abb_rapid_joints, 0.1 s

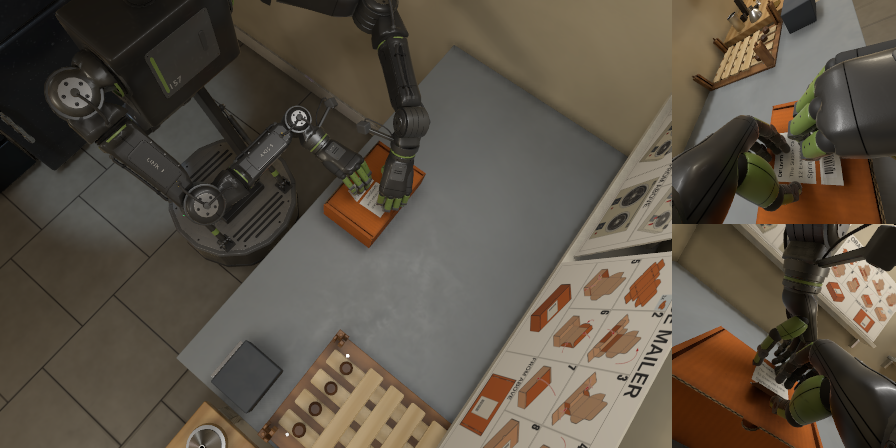R joints 53 -1 -88 90 -16 -87 86, 500 132 904, 53 3 -85, 84 7 53, 17, tips 15 31 124, 21 62 126, 4 63 125, -13 63 122, -28 65 109. L joints 73 38 -82 76 92 -57 -25, 561 152 896, -9 6 -99, -52 85 10, 44, tips 15 -19 124, 21 -73 126, 4 -81 127, -13 -76 122, -27 -78 109. Torso joints 449. Base. Camera 744 -291 1982, -19 26 -95, 75 66 3
T_ROB_R: MoveAbsJ [52.8,-1.5,-88.4,89.9,-16.4,-87.2,85.8], vmax, fine, tool0;
T_ROB_R: g_MoveTo 16.7;
T_ROB_R: Set_thumb [15.4,30.8,124.5];
T_ROB_R: Set_index [20.7,62.4,125.6];
T_ROB_R: Set_middle [4.2,62.6,124.9];
T_ROB_R: Set_ring [-12.9,62.9,121.6];
T_ROB_R: Set_little [-27.6,64.7,109.1];
T_ROB_L: MoveAbsJ [73.0,37.7,-81.6,75.9,92.3,-56.7,-24.7], vmax, fine, tool0;
T_ROB_L: g_MoveTo 43.6;
T_ROB_L: Set_thumb [15.1,-18.7,124.5];
T_ROB_L: Set_index [21.0,-73.2,125.6];
T_ROB_L: Set_middle [4.0,-81.2,126.9];
T_ROB_L: Set_ring [-12.7,-75.7,121.5];
T_ROB_L: Set_little [-27.2,-78.2,109.5];
Set_torso [448.7];
Set_base [0.0,0.0,0.0];

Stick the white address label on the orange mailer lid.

T_ROB_R: g_MoveTo 16.8;
T_ROB_R: Set_thumb [15.5,30.9,124.5];
T_ROB_R: Set_index [20.7,63.1,125.0];
T_ROB_R: Set_middle [4.1,62.7,124.9];
T_ROB_R: Set_ring [-12.8,62.7,121.6];
T_ROB_R: Set_little [-27.6,64.6,109.1];
T_ROB_L: MoveAbsJ [72.9,37.4,-81.9,75.2,92.4,-57.1,-25.0], vmax, fine, tool0;
T_ROB_L: g_MoveTo 46.4;
T_ROB_L: Set_thumb [14.4,-18.3,124.5];
T_ROB_L: Set_index [21.1,-74.0,125.7];
T_ROB_L: Set_middle [4.0,-84.7,127.4];
T_ROB_L: Set_ring [-13.1,-75.7,121.7];
T_ROB_L: Set_little [-27.3,-78.1,109.5];
Set_base [-0.1,0.0,0.0];
